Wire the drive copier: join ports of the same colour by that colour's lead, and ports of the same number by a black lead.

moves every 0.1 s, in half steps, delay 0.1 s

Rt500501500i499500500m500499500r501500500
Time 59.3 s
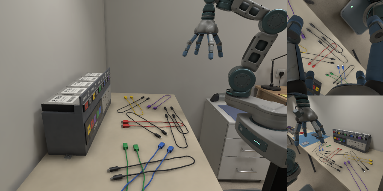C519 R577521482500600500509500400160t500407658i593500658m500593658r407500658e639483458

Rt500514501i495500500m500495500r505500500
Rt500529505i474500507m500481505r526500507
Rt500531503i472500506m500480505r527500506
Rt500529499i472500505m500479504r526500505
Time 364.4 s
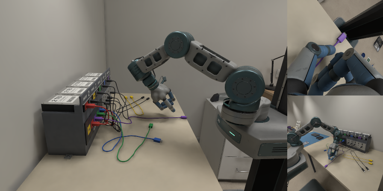C519 R543593473563577510515500401005t500488658i477500595m500512657r516500625e537509428

R546536502500514500500
R540538501500512500500
R528536500
R516530501
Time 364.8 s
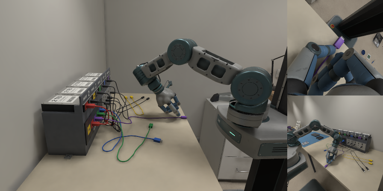C519 R552601473564576504506500400005t500488658i477500595m500512657r516500625e542517429

R508518501
hold
hold
Rt500509496m500488493
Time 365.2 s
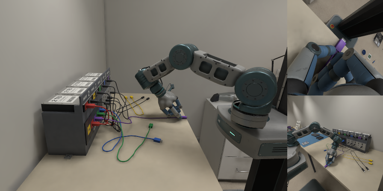C519 R553603474564576504506500400004t500489657i477500595m500512657r516500625e542519429

Rt500520488m500481487
hold
hold
Rt500516490m500482488
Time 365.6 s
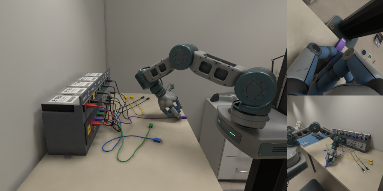C519 R553604474564576504506501400000t500492656i477500595m500510656r516500625e542519429

hold
Rm500481488
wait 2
R490480497
R480456496
R470448497
R470458499
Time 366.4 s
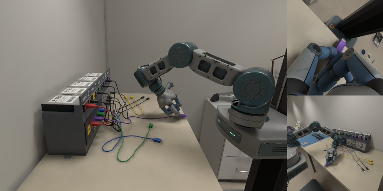C519 R551598473564577504506500400000t500493656i477500595m500511656r516500625e540514429

R480476500
hold
hold
hold
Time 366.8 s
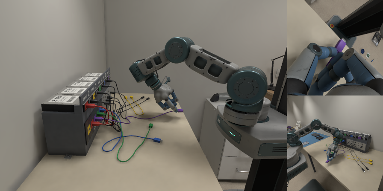C519 R547593473564576504506500400000t500493656i477500595m500511656r516500625e538513429

R493492507500488500500
R487480515500476500500
R482472521502468498500
R482472525502462498500
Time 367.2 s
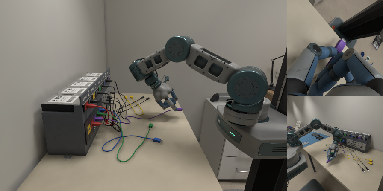C519 R545591476564576511517500401000t500493656i477500595m500511656r516500625e538510427

R480470524502460500500
R482470525502462500500
R482470527502462500500
R482470527502460500500
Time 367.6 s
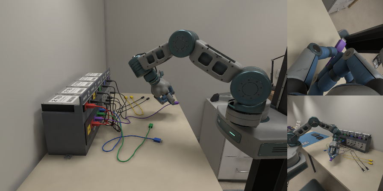C519 R541584482558576530544501410000t500493656i477500595m500511656r516500625e541505422

R482468525502460500500
R482468525502460500500
R482470527502460500500
R484470527504462502500
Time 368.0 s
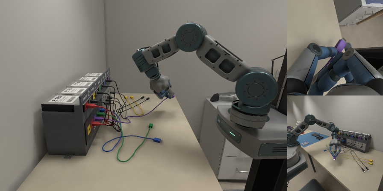C519 R537578488547575546568502427000t500493656i477500595m500511656r516500625e548499417

R484468527504462502500
R484468527502460502500
R484470527502460500500
R484470527502460500500
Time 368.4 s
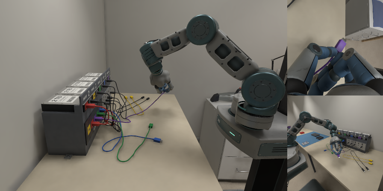C519 R533571494531575559586504450000t500493656i477500595m500511656r516500625e556493414

R482470527502462502500
R482472525502462502500
R482474523502460502500
R478476518500460502500e547482496
